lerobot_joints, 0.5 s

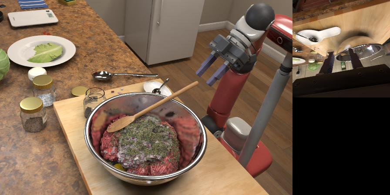R joints 5 -9 39 55 -16 97 28, 356 177 1099, 66 0 -75, -1 100 0, 42. Torso joints 193. Camera 882 704 1555, -42 -67 -61, -88 47 10
{"j1.pos": 5.0, "j2.pos": -9.3, "j3.pos": 38.6, "j4.pos": 54.8, "j5.pos": -16.3, "j6.pos": 97.0, "j7.pos": 27.5, "grip.pos": 38, "t1.pos": 193.5}

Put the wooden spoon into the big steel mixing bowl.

{"j1.pos": -8.1, "j2.pos": -11.0, "j3.pos": 30.3, "j4.pos": 56.9, "j5.pos": -19.7, "j6.pos": 97.8, "j7.pos": 30.4, "grip.pos": 38, "t1.pos": 193.1}
